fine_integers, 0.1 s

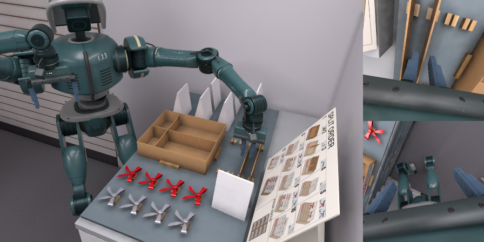R 330 -123 307, 0 0 -100, 0 -100 0, 110. L 558 484 82, 0 0 -100, -70 -71 0, 20. Base. Camera 1239 -61 778, -77 32 -55, 37 93 1
33020,-12276,30690,-31409,13,9,11000,55833,48413,8187,-29054,11902,-35,1984,0,0,0

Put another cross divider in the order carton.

33027,-12289,30687,-31408,14,8,11000,55834,48408,6987,-29019,11898,13,1984,11,-6,-3
